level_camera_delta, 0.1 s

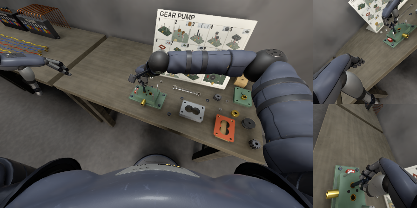R -66 433 391, 1 100 3, -62 -2 78, 2, tips 15 38 124, 24 57 125, 6 54 125, -10 43 56, -22 42 51. L -391 313 290, 0 100 0, -52 0 -86, 96, tips 15 12 123, 21 -106 124, 4 -106 125, -13 -107 122, -28 -104 102. Base. Head 1 58. Camera 1406, 0 85 52, 100 0 0

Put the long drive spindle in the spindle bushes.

R500501500500500500498t500505498i500496498m500499499r500500500l500500500 B500500500
